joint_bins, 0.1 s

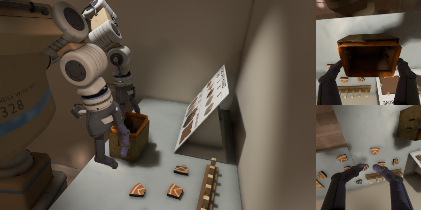R joints 132 26 -109 105 -72 20 104, 438 -183 163, 23 9 -97, 38 91 17, 21, tips 0 -19 146, 0 18 146. L joints 129 -1 -114 90 -66 27 78, 424 66 118, 15 0 -99, 23 97 4, 126, tips 0 76 145, 0 -68 146. Torso joints 389. Base. Camera 536 -590 495, -3 91 -41, 100 5 6

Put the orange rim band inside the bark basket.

128 128 128 128 128 128 128 43 128 128 128 128 128 128 128 128 128 128 128 128 128 255 128 130 127 128 126 128 128 128 128 128
